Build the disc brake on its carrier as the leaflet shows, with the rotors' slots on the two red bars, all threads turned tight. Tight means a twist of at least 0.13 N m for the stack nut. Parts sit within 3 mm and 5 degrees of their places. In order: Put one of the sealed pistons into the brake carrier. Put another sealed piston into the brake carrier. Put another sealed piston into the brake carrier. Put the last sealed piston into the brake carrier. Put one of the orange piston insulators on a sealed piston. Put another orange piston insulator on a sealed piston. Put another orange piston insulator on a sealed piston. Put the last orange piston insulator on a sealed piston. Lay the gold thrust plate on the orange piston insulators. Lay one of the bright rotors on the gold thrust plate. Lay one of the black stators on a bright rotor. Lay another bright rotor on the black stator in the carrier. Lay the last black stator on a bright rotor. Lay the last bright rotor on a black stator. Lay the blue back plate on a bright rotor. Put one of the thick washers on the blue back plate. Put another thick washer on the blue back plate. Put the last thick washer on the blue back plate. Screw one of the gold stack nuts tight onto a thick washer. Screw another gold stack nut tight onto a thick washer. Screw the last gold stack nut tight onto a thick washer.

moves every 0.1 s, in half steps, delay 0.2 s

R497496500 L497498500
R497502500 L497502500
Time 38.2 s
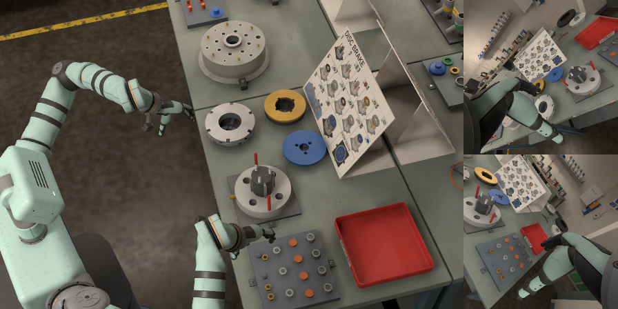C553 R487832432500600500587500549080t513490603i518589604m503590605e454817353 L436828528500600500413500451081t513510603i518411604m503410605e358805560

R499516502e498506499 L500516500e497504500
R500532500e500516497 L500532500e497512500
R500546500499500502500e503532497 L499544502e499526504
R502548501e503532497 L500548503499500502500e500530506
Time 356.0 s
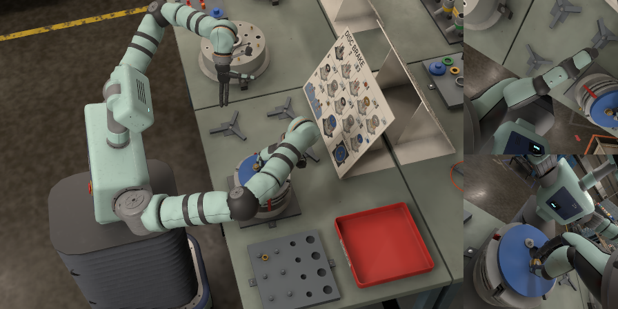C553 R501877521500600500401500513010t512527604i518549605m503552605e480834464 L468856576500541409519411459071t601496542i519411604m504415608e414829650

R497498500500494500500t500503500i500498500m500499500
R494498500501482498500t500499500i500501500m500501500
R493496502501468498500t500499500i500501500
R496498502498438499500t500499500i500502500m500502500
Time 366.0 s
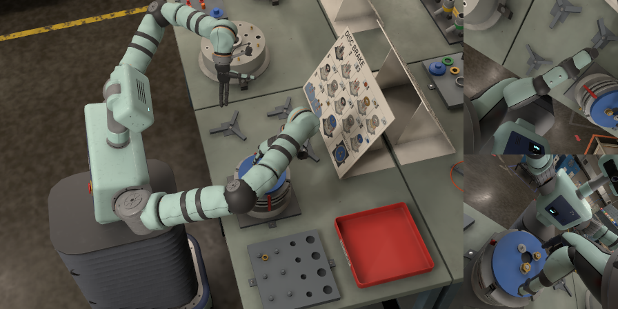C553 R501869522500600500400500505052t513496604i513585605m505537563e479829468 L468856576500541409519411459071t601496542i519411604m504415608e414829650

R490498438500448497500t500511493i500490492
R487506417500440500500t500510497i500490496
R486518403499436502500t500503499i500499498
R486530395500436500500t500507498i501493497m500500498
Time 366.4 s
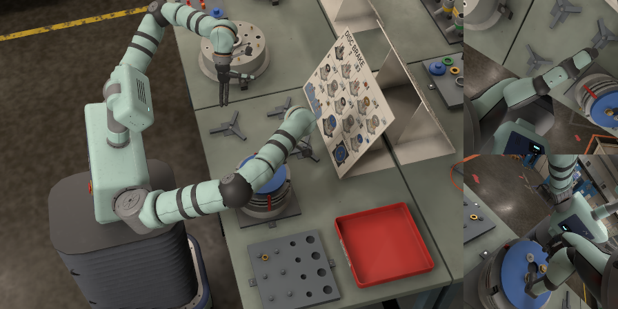C553 R500868514501600500404501474028t513511591i513568593m505537563e476822467 L468856577500541409519411459071t601496542i519411604m504415608e414829650

R486542395498436499500t500501500i500496500m500500499
R487554402497434500500i500496501m500500501
R488564407497434500500t501500501m500500501
R488570413498436499500t501505499i501493498m500500499
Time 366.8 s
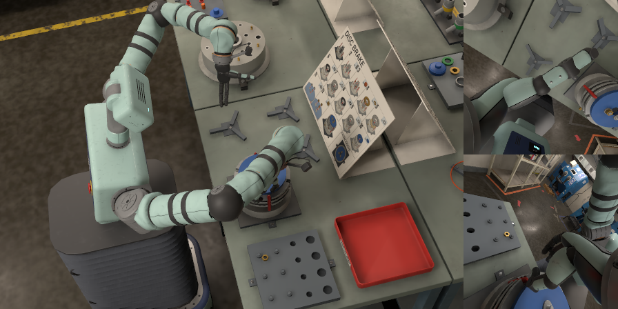C553 R497875492501600501427501431018t513519590i514561590m505537561e470817453 L468856576500541409519411459071t601496542i519411604m504415608e414829650

R490574417500436500500t500501500i500499500m500499500
R491574426500438500500i500501500m500500501
R490564441500444500500m500500501
R491550458498454499500
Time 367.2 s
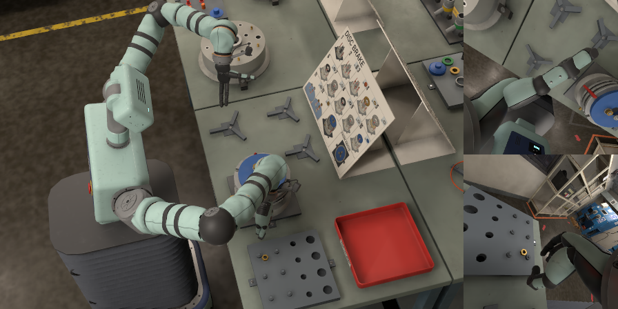C553 R495891473500600500469500405013t514520590i514556590m505537562e465820438 L468856576500541409519411459071t601496542i519411604m504415608e414829650

R494534473498468499500
R498520487500478500500
R498508496500488500500
hold
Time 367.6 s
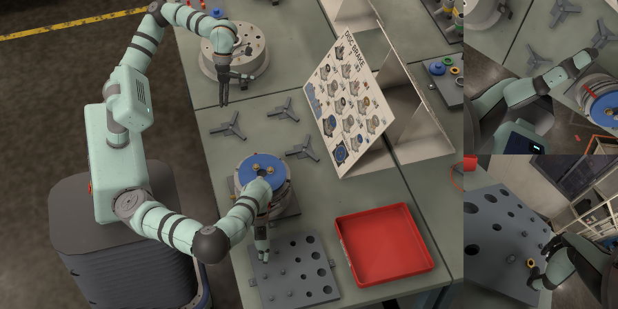C553 R494903462500600500504500400016t514519591i514559591m505536563e461825430 L468856576500541409519411459071t601496542i519411604m504415608e414829650

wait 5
R499496502
hold
hold
hold
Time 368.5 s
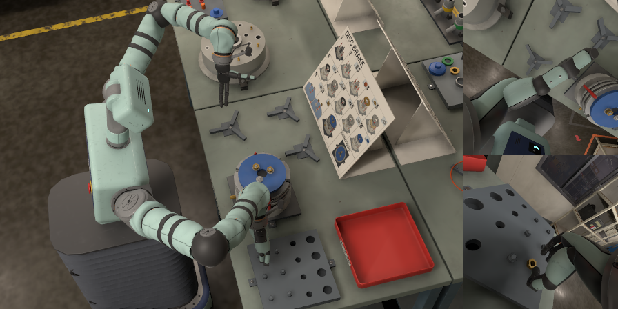C553 R494904462500600500509500400016t514519591i514559591m505536563e461825429 L468856576500541409519411459071t601496542i519411604m504415608e414829650

R497504500t500501500i500499500
R497510500t501506499i501495499m500500498
R497516500t500502500i500499500m500500499
R497520500t501506498i501495498m500500498
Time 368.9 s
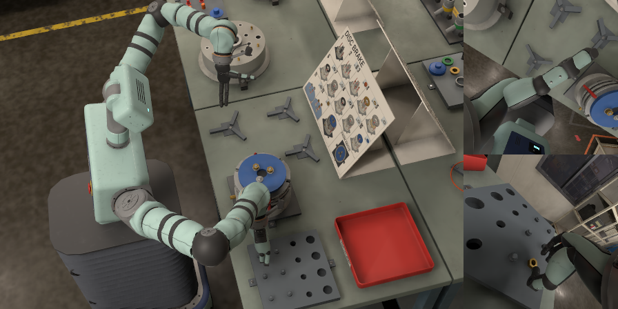C553 R494905462500600500509500400016t514519590i514559591m505536563e461825429 L468856576500541409519411459071t601496542i519411604m504415608e414829650

R498516499t500499500i499501501m500500501
R498508499
Rt500497501
R497500500
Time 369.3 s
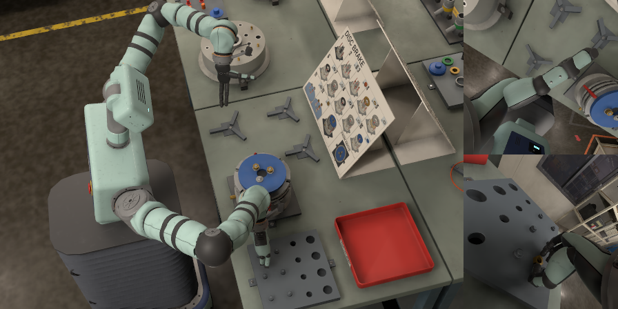C553 R494909462500600500509500400010t514523590i514556591m505536562e463827430 L468856576500541409519411459071t601496542i519411604m504415608e414829650

hold
hold
R498498499500496500500t500502500i500497500
R498496499500494500500t500505500i500495500
R499496502501494498500
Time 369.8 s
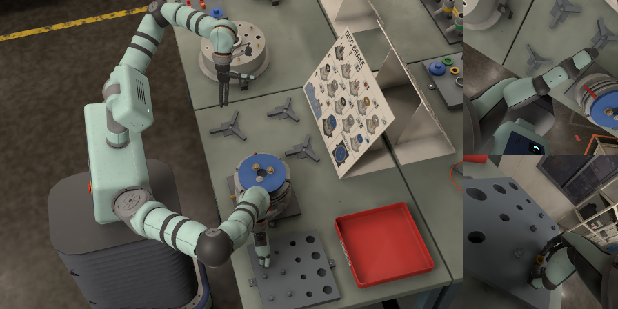C553 R494910462500600500509500400013t514521590i514557591m505536562e463828430 L468856576500541409519411459071t601496542i519411604m504415608e414829650

R497498500501494498500i501495500
R498498499500496500500i501495500
R498498499500496500500t500498500i500499500
R497498500500494500500t500501499i500498499m500500498
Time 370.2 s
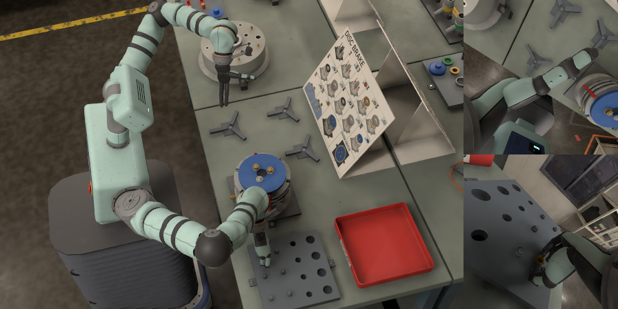C553 R494910462500600500514500401007t514525590i515553592m505536562e462828429 L468856576500541409519411459071t601496542i519411604m504415608e414829650

R497498500500494500500i500498498m500500497
R498498499500494500500t501504498i501496498
R498496499500496500500t501504499m500500497
R497492500500498500500
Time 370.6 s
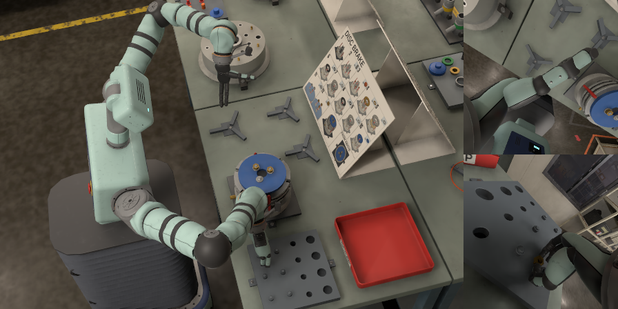C553 R494910462500600500518500402007t514525590i515551591m505537561e462827429 L468856576500541409519411459071t601496542i519411604m504415608e414829650

R497486500m500500497
R497476500i500497499
R497466503500496500500m500500497
R498454511500488500500
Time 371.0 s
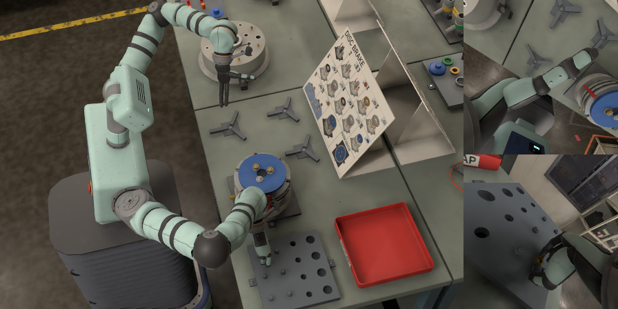C553 R494909462500600500520500402006t515525590i515551591m505537558e461827428 L468856576500541409519411459071t601496542i519411604m504415608e414829650

R499446520500476500500
R497440534500460500500
R495436549500446500500
R497432561500432500500
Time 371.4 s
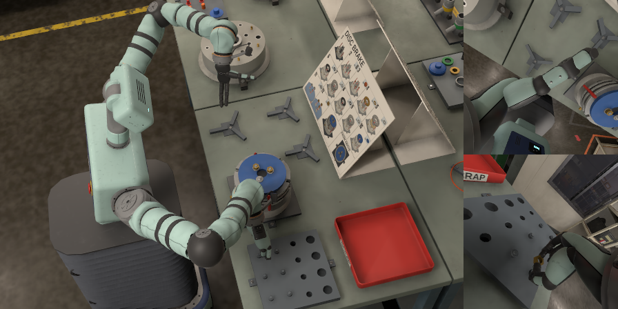C553 R494900465500600500529500404006t515525590i515551591m505537555e458823427 L468856576500541409519411459071t601496542i519411604m504415608e414829650

R498432567500422500500
R496432571500418500500
R496434571500418500500
R496444571500418500500
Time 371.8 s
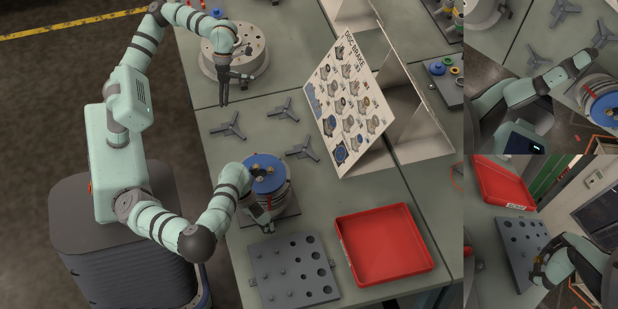C553 R493885478500600500572500430006t515525590i515551591m505537555e453817427 L468856576500541409519411459071t601496542i519411604m504415608e414829650

R496458571503418500500
R499472571503418500500e497502497
R498484570502418501500
R496494568502422501500
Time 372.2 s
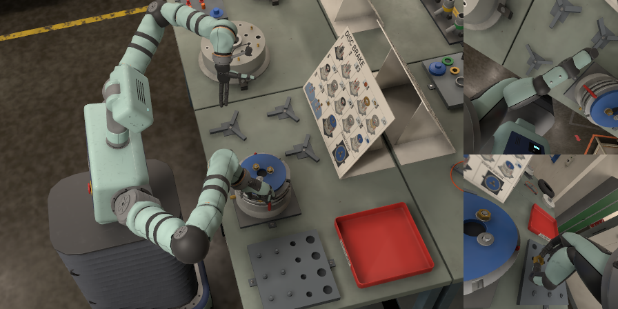C553 R493874494500600499599500486006t515525590i515551591m505537555e450815426 L468856576500541409519411459071t601496542i519411604m504415608e414829650

R499504562503428500500
R499510550503442500500
R497514537504458501500
R497514521504474501500
